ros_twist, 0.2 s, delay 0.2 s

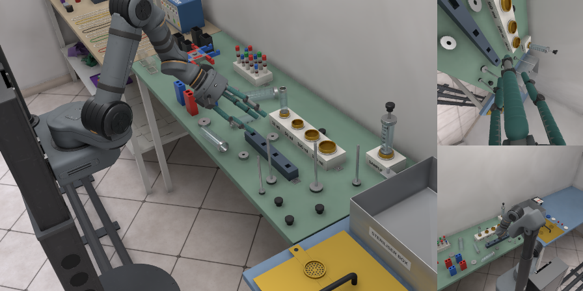R 554 -175 184, 57 -46 -68, 82 32 48, 57. Base. Camera -52 -1293 1069, 31 73 -60, 87 -48 -13

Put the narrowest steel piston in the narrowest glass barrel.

twist: {linear: {x: -0.056, y: -0.069, z: 0.015}, angular: {x: 0.94, y: -0.10, z: -1.00}}
gripper: {position: 0.057}
cmd_vel: {linear: {x: 0.000, y: 0.000}, angular: {z: 0.00}}
